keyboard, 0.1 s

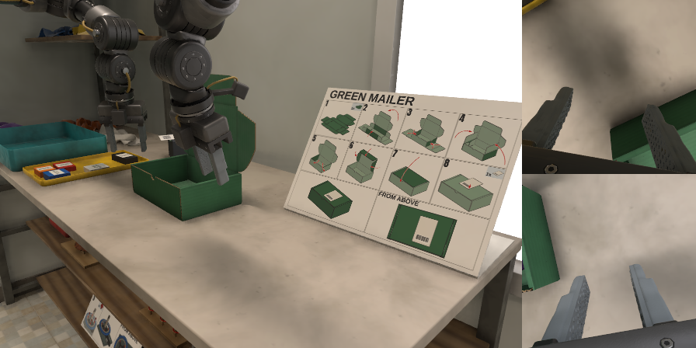R -86 214 712, 17 93 32, 64 14 -75, 40. L -353 249 1065, 0 98 18, 100 0 2, 68. Base. Camera 354, 0 29 96, 100 0 0

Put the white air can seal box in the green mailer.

L> a13 f2 w11 q4 z3
